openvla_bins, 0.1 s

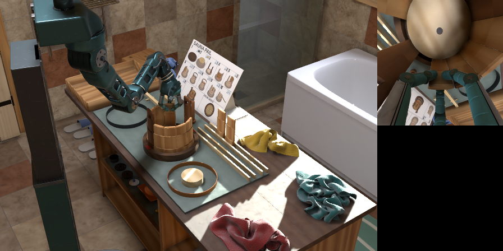R -85 -80 2225, -4 76 65, -90 -31 31, 15, tips 0 -15 150, 11 6 149, -17 10 151. Base. Camera 2184, -1 -83 -56

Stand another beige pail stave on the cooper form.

128 122 124 128 128 128 85 128 126 128 130 130 128 127 129 128 128 128 128
